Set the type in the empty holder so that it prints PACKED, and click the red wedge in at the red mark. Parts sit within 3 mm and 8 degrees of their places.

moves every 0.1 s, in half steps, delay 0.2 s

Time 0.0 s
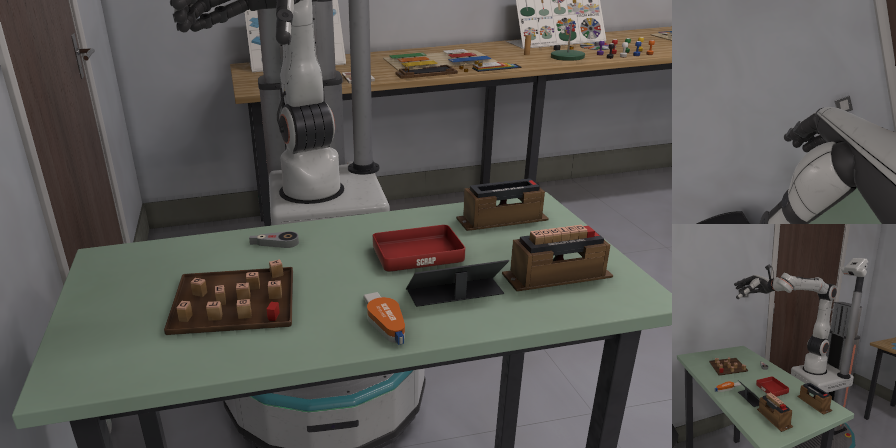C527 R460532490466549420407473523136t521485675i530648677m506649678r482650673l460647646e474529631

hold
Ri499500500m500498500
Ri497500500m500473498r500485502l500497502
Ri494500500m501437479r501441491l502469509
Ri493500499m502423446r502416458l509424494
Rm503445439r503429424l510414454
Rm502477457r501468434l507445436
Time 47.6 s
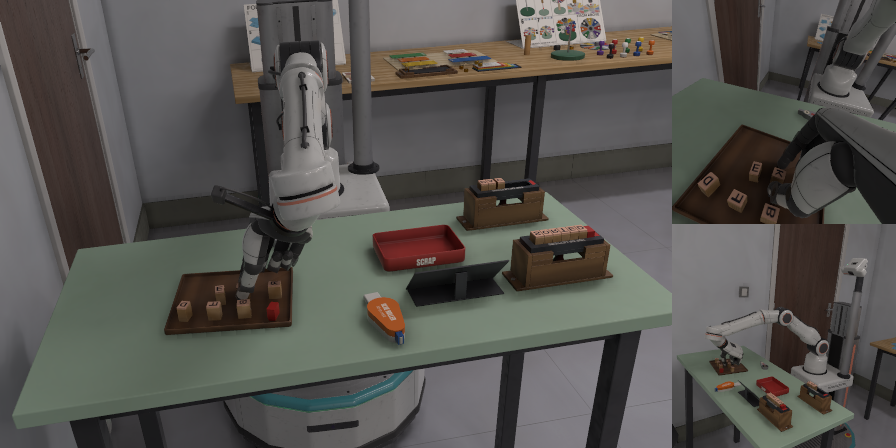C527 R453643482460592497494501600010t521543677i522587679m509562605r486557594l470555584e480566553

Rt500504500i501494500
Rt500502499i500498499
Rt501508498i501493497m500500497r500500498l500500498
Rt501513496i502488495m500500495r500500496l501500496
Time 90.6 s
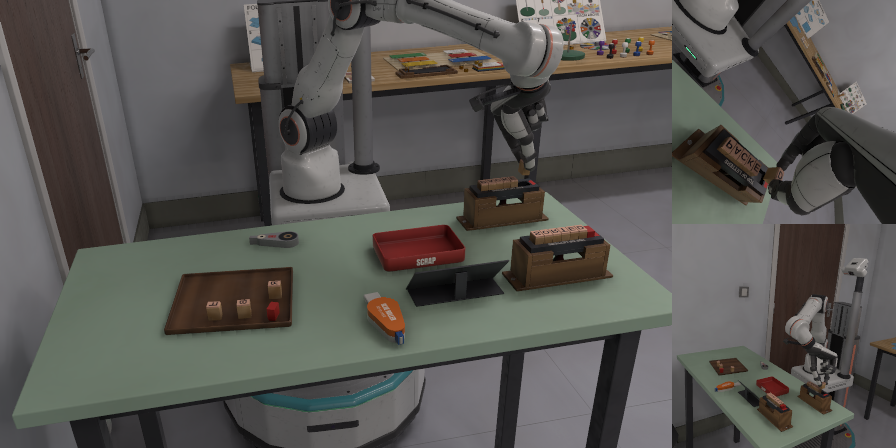C527 R592618553534594504487500599007t522545677i522583678m509564590r486561579l469560572e508542591

Rt503516495i502486495m500500499
hold
hold
hold
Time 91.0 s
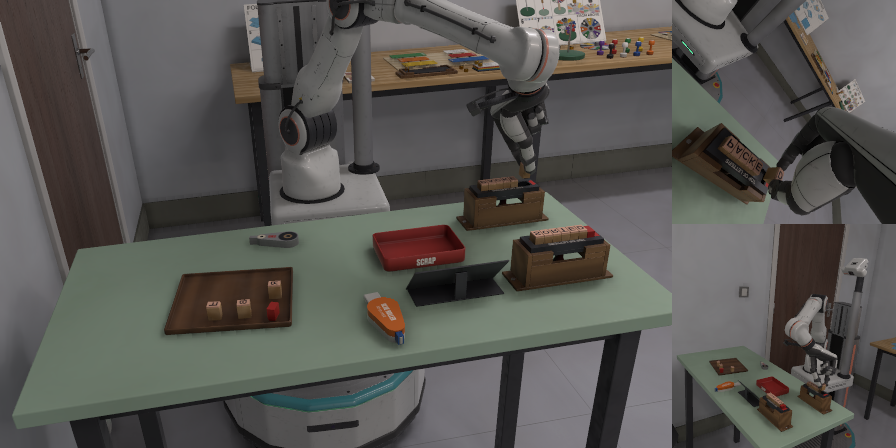C527 R592619553535594504488500599007t522545677i522583678m509564589r486561579l469560572e508541592

R496500500
hold
hold
hold
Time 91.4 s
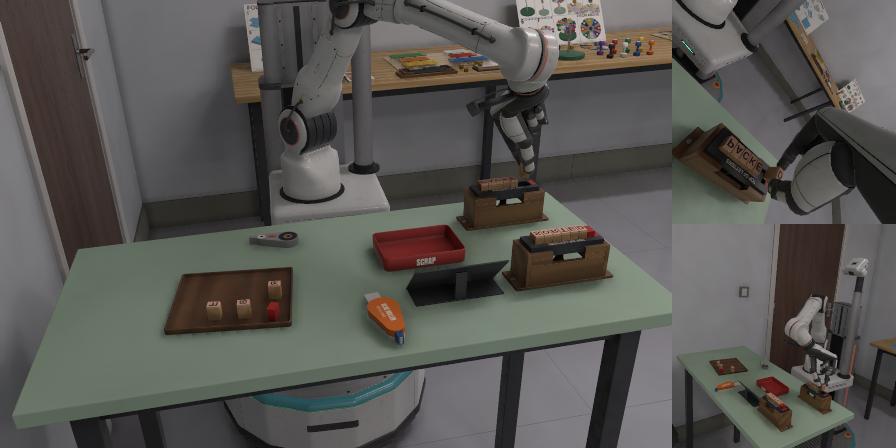C527 R592619553535594504488501599006t523546676i522583678m509564589r486561579l469560572e508541592

R496500502498498500500
R496504506496490500500
R496506508496486500500
R496506506
R496508502
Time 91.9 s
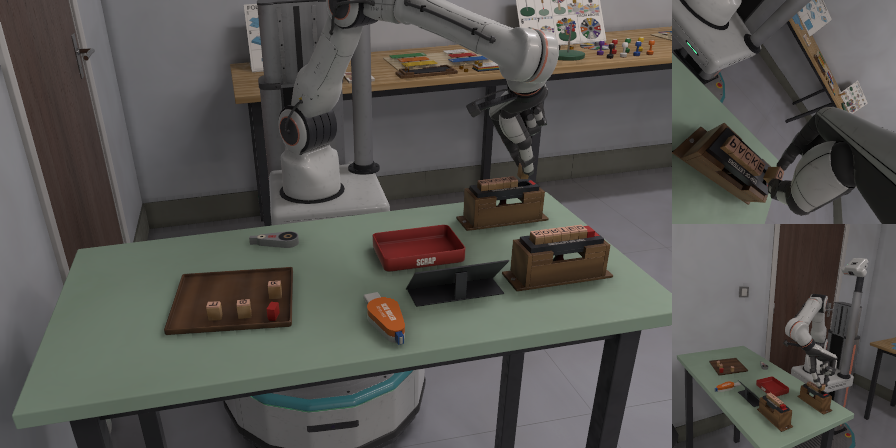C527 R591620553535594504484502599006t523546676i522583678m509564589r486561579l469560572e508541592

R496508502
R496508500
R496508500
R498510500
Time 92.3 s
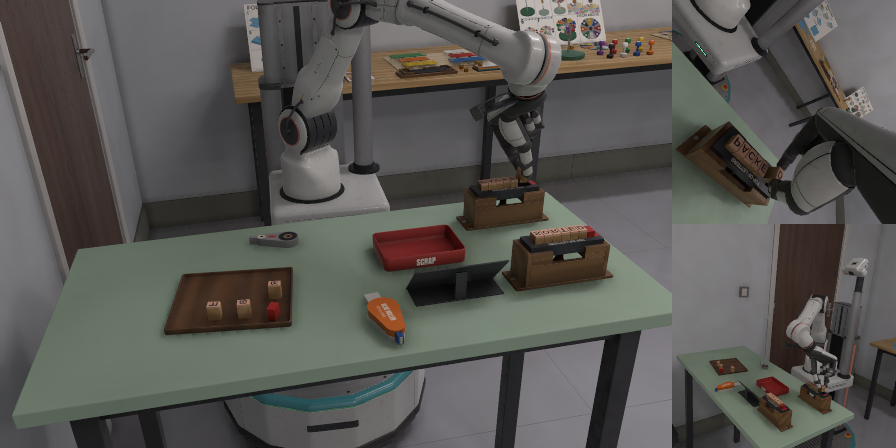C527 R591622554535594504481503598006t523546676i522583678m509564589r486561579l469560572e508541592

R498508502
R498508502t500515496
R496508502
R496508502
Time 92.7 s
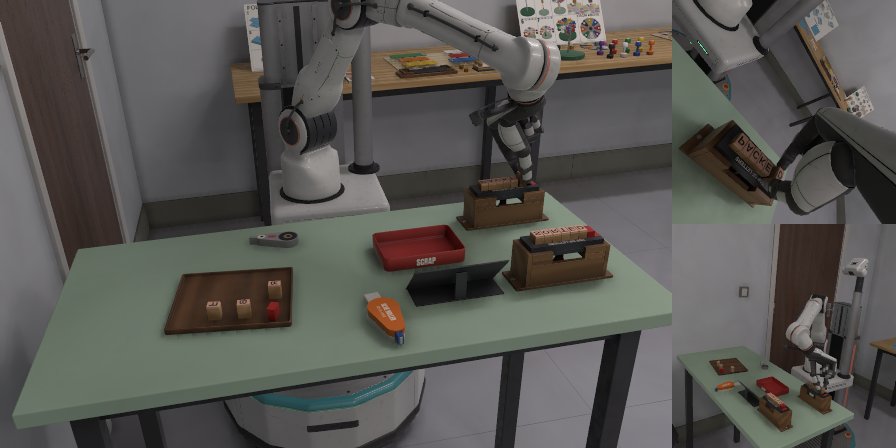C527 R591625553535594504481503598006t523546676i522583678m509564589r486561579l469560572e509542592

R494504500
R494502500
hold
hold
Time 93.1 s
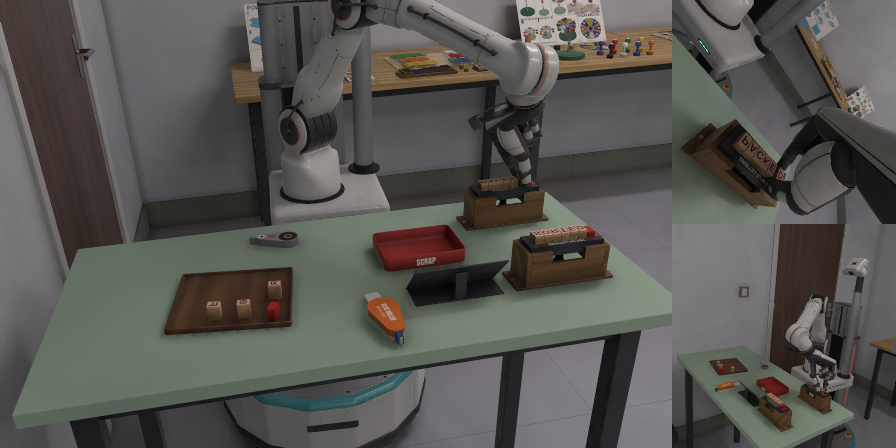C527 R590626553535594504481503598007t522546676i522583678m509564589r486561579l469560572e509542591

R496500500500500496500t501511497i502490497
R494500500500500492500t500503499i500497499
R494500500t500499500i500501500
R496500500500500498500t500499500i500501500
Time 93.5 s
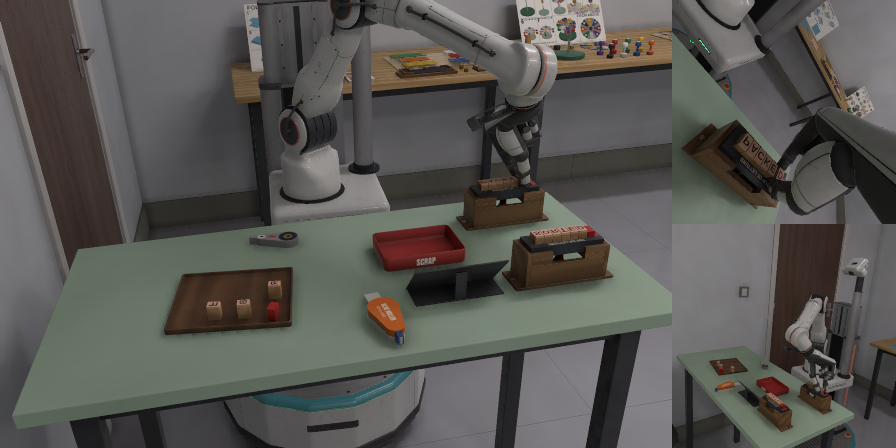C527 R590626553536593504481503598007t522545677i522583678m509564589r486561579l469560572e508541592

Rt500498500i500502500
Rt500498500i500503500
R498492502500498500500t500494500i499509500m500500503r500499502l500499502
R498478500502496500500t500490500i499516500m500498507r500499505l501498505
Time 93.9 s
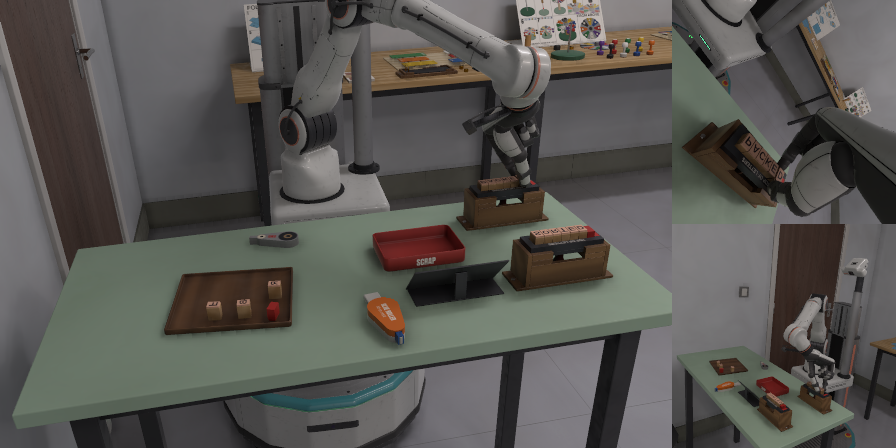C527 R589626553538592505481503598010t522543677i522584678m509564589r486561579l469560572e507541592

R496456498500490500500t500493500i499512500m500496508r500498505l502496506
R488444494496484502500i500506500m499500507r500498509l500499506
R470440484488478502500m499501506r500499506l500499503
R450448472482474502500i500499500m499501508r500500505l500500502
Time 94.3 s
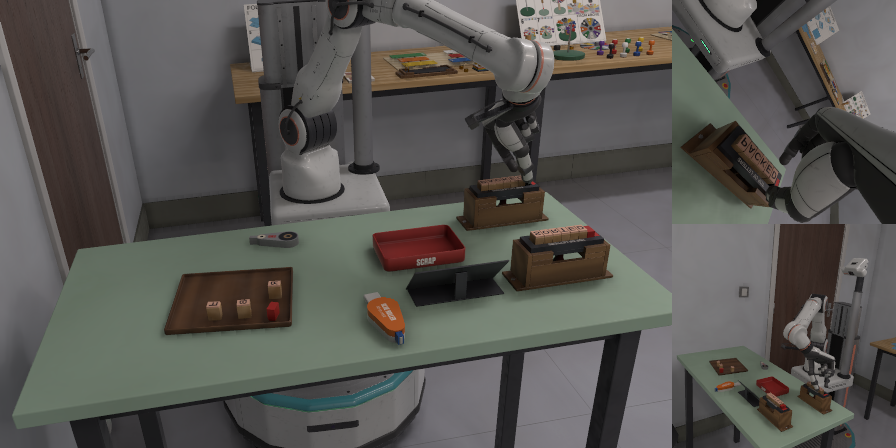C527 R589622553538592507477502597024t522534677i521598678m510562595r486559584l469557576e507541592

R440464466478472502500m500498505r500500503l501500502
R438480464478472504500m500500503r500500503l501500502
R436490464478470504500m500500502r500500503l501500502
R436496464478468504500m500501502r500499502l500500502
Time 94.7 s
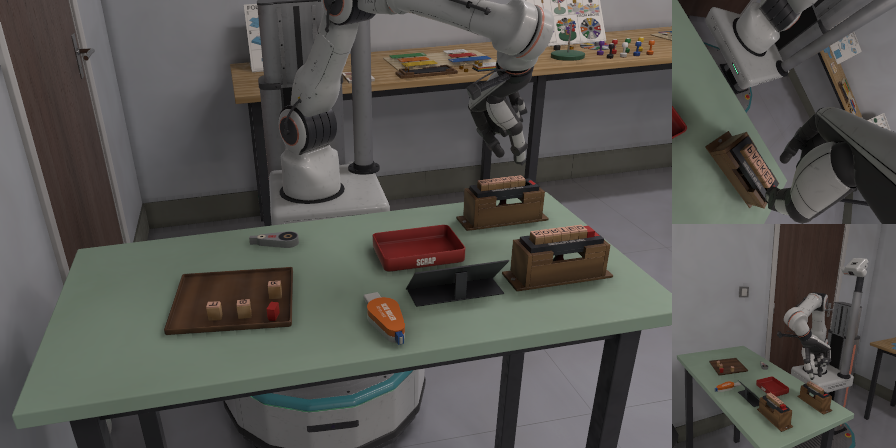C527 R580611547537593502460514591025t522534677i522599678m509561604r486558591l469556580e504539594

R438498464478468506500l500500502
R440498464480468506500
R440498464480468506500l501499501
R440500464482468506500l501499501
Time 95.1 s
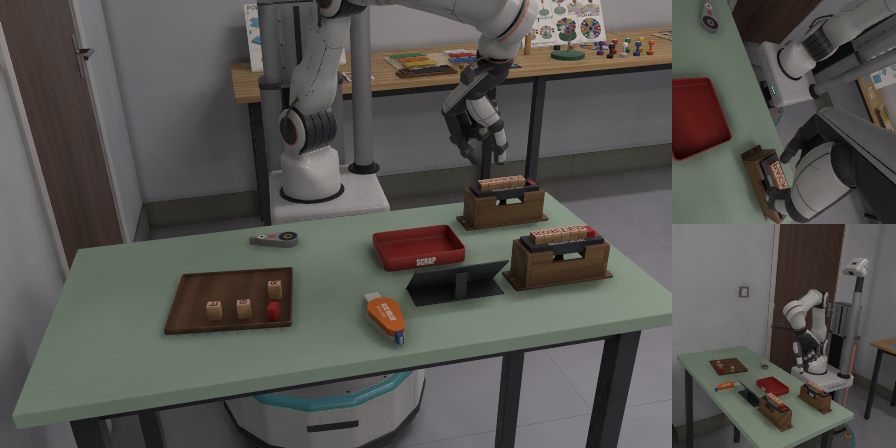C527 R567610538536593496440527575025t522534677i522599678m509562605r486557594l469556583e500536598

R440500464482468506500
R440500464484468508500
R440498464484466508500
R440498464486466506500
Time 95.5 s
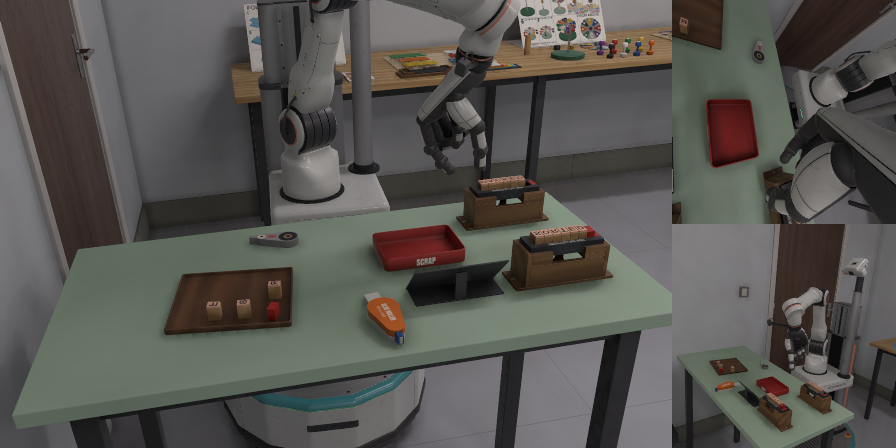C527 R554610530535593492423534554025t522534677i522599678m509562605r486557594l470555584e495534602

R438498462488466506500
R438498462488466506500
R436498460488464506500
R436496460488464506500
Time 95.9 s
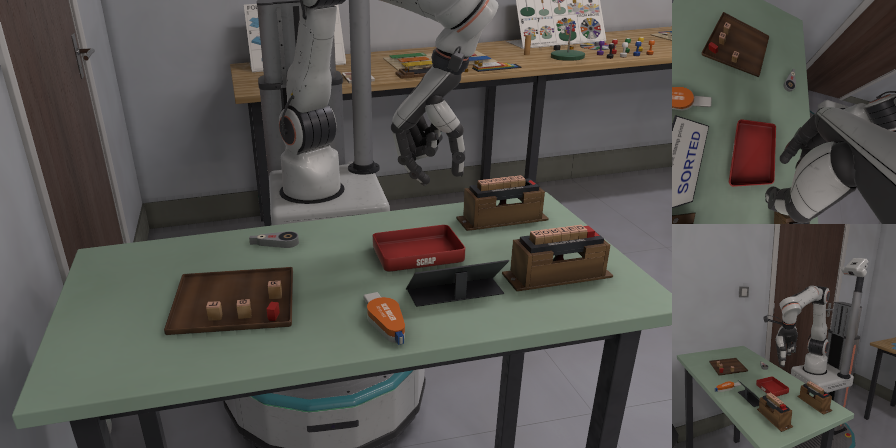C527 R541610522534594492411535529025t522534677i522599678m509562605r486557594l470555584e490532605

R434498458488464506500
R434498458490464506500
R432498458490464506500
R434498458490466504500
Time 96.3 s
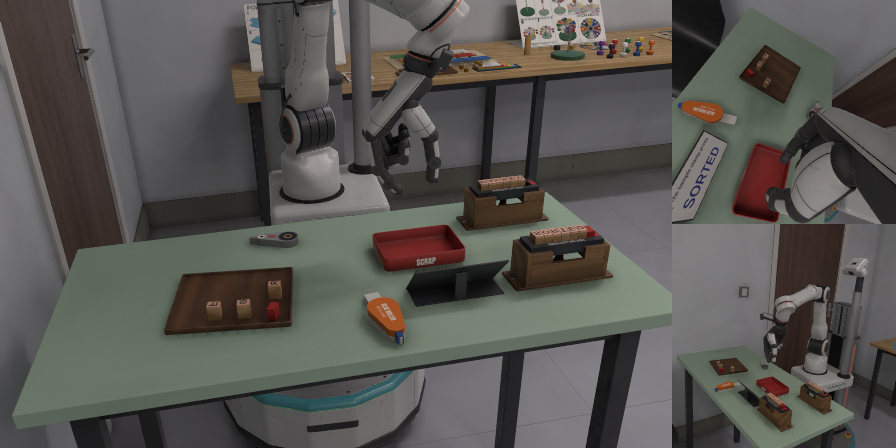C527 R528610512533594494406533501025t522534677i522599678m509562605r486557594l470555584e485530610

R430498456490464504500
R430498456490464504500
R430498454488466502500
R430498454488466502500
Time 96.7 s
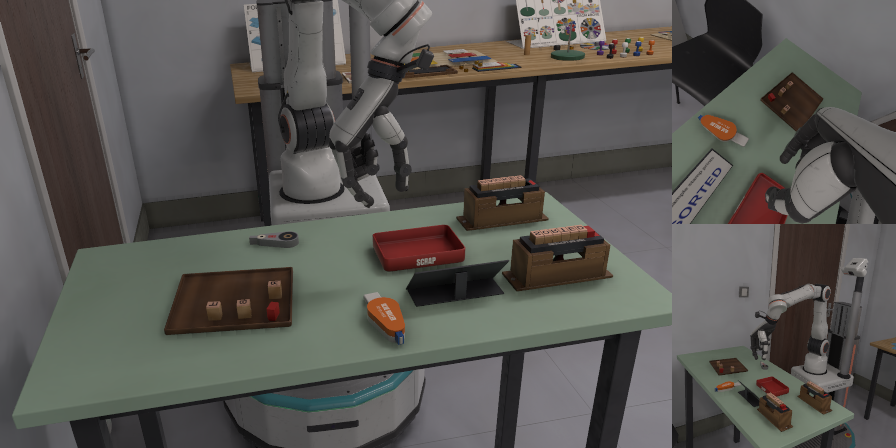C527 R513610503531595497408530473025t522534677i522599678m509562605r486557594l470555584e481529613

R428496456488466502500
R426498456486466500500
R426498456482466500500
R428498454480466500500
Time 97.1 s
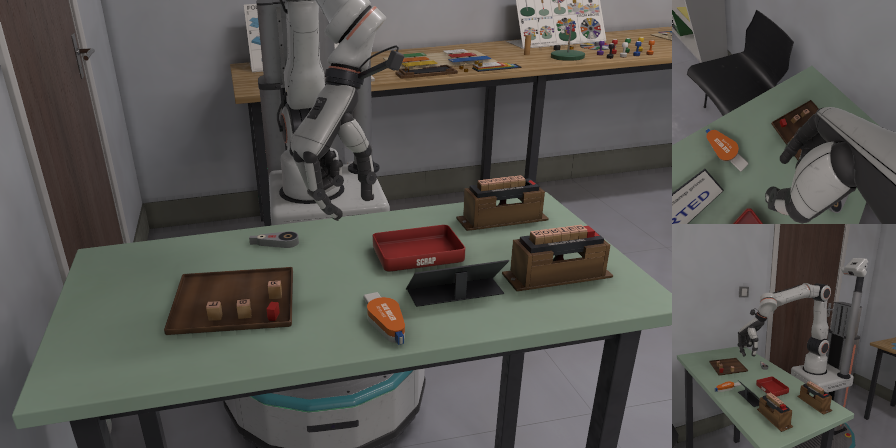C527 R498610493531595500419526448025t522534677i522599678m509562605r486557594l470555584e479529614

R428500456480468500500
R430506458480470500500
R434516460478472500500
R438530464478474500500
